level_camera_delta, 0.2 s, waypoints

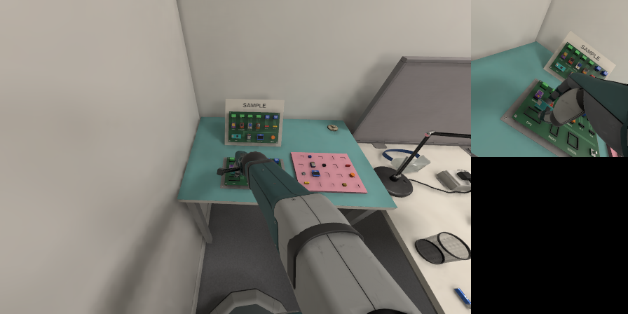R 5 537 386, -17 98 5, 4 -4 100, 7, tips 16 30 125, 16 61 125, 6 44 68. Base. Head 83 49. Camera 605, 0 76 65, 100 0 0

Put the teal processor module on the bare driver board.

R500500500500500500493t500504499i500497499m500500500 B495500500 E500500
